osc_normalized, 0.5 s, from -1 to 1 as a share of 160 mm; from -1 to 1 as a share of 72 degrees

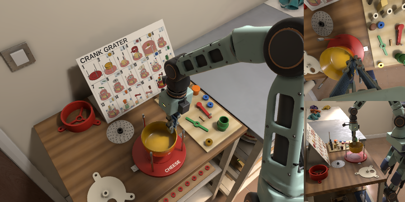R 441 -64 118, -1 9 -100, 1 -100 -9, 2. Base. Camera 48 268 889, 54 -35 -77, -59 -81 -5

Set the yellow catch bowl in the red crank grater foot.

[-0.004, 0.001, -0.216, 0.000, 0.000, 0.000, 1.00, 0.000, 0.000, 0.000]
